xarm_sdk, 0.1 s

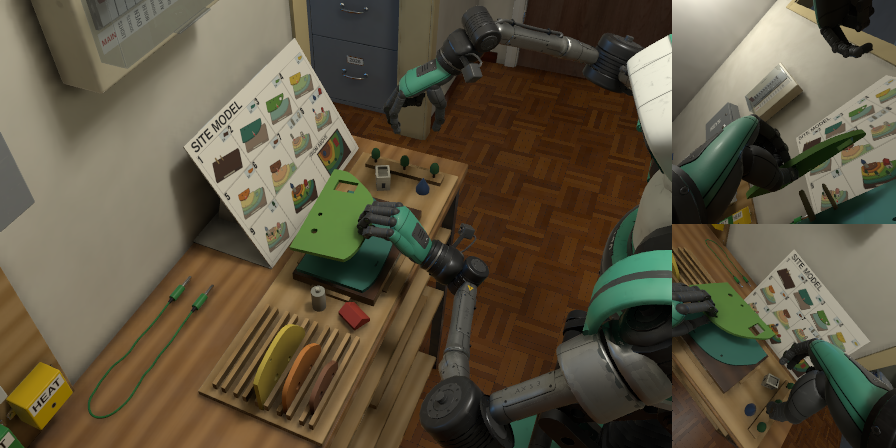R 523 -213 215, -1 -1 -100, 94 35 -1, 60, tips 15 9 124, 24 84 126, 6 85 125, -10 40 66, -22 39 60. L 552 -8 134, 98 5 -20, -19 -1 -98, 2, tips 15 -23 126, 20 -39 110, 5 -40 108, -10 -39 108, -19 -39 94. Base. Camera 190 780 973, 33 -63 -70, -90 -43 -4
right.set_servo_cartesian([522.8, -213.4, 214.6, -179.5, 0.1, 110.4])
right.set_gripper_position(533)
right.move_thumb(15.0, 9.2, 124.3)
right.move_index(23.7, 84.1, 125.6)
right.move_middle(5.8, 84.8, 125.4)
right.move_ring(-9.7, 39.7, 65.8)
right.move_little(-21.6, 39.4, 60.1)
left.set_servo_cartesian([551.6, -7.7, 133.6, -101.3, -0.3, -87.2])
left.set_gripper_position(16)
left.move_thumb(15.4, -22.8, 125.9)
left.move_index(20.1, -39.3, 109.8)
left.move_middle(5.3, -40.0, 107.9)
left.move_ring(-10.4, -39.5, 108.2)
left.move_little(-19.4, -38.7, 93.6)
base.move(0.0, 0.0, 0.0)

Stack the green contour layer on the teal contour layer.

right.set_servo_cartesian([522.7, -213.0, 215.0, -179.5, 0.1, 110.5])
right.set_gripper_position(534)
right.move_thumb(14.3, 9.2, 124.3)
right.move_index(23.8, 84.3, 125.6)
right.move_middle(5.8, 84.6, 125.3)
right.move_ring(-9.8, 39.7, 65.7)
right.move_little(-21.4, 39.5, 60.0)
left.set_servo_cartesian([549.6, -16.0, 119.8, -99.0, -0.3, -87.7])
left.set_gripper_position(0)
left.move_thumb(17.6, -49.6, 118.9)
left.move_index(19.1, -31.3, 104.7)
left.move_middle(5.3, -37.5, 106.8)
left.move_ring(-10.4, -39.7, 108.4)
left.move_little(-20.0, -38.6, 94.1)
base.move(-0.1, 0.1, 0.0)
